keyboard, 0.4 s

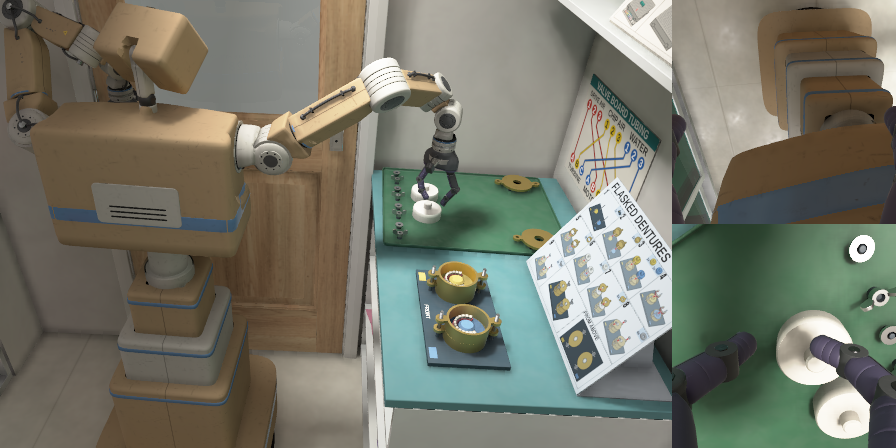R 298 797 1282, 0 100 -1, -83 0 56, 35, tips 0 -26 146, 0 25 146. L -518 724 1352, 0 100 0, 100 0 -7, 126, tips 0 75 146, 0 -74 147. Base. Camera 895, 2 57 82, 100 -4 0

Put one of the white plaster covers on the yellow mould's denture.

R> a2 f5 w47
